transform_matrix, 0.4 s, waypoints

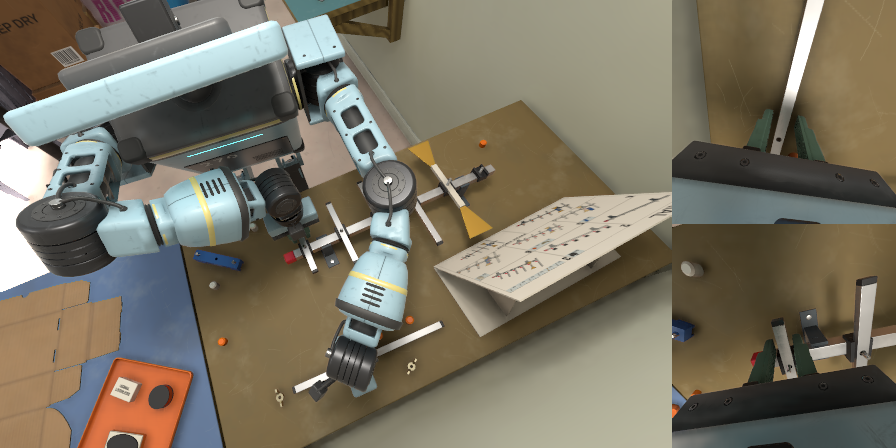R 346 87 92, 1 0 -100, -11 99 0, 25. L 660 126 18, 0 0 -100, -100 -8 0, 32. Base. Camera 664 148 779, -42 4 -91, 29 95 -9
right matrix: -0.994 -0.109 0.013 0.346 -0.109 0.994 0.001 0.087 -0.013 0.000 -1.000 0.092; gripper: 0.025
left matrix: 0.083 -0.997 0.000 0.660 -0.997 -0.083 0.005 0.126 -0.005 -0.001 -1.000 0.018; gripper: 0.032
base: 0.000 0.000 0.000

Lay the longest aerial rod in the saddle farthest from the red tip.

left matrix: 0.083 -0.997 0.002 0.660 -0.997 -0.083 0.004 0.126 -0.004 -0.002 -1.000 0.014; gripper: 0.000
